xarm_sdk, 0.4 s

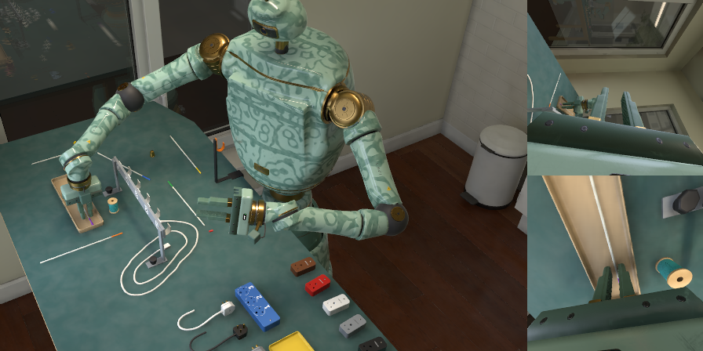R 561 -371 16, 1 0 -100, -93 36 -1, 13. L 543 113 315, 60 -79 11, -25 -6 97, 24. Base. Camera 1352 904 1359, -62 -46 -64, -61 79 3
right.set_servo_cartesian([560.6, -370.6, 16.1, -179.4, 0.1, -111.3])
right.set_gripper_position(98)
left.set_servo_cartesian([543.3, 113.5, 314.9, 83.7, -13.1, 38.8])
left.set_gripper_position(185)
base.move(0.0, 0.0, 0.0)

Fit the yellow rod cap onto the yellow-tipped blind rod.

right.set_servo_cartesian([560.5, -370.2, 32.5, -179.4, 0.1, -111.3])
base.move(0.1, -0.2, 0.0)
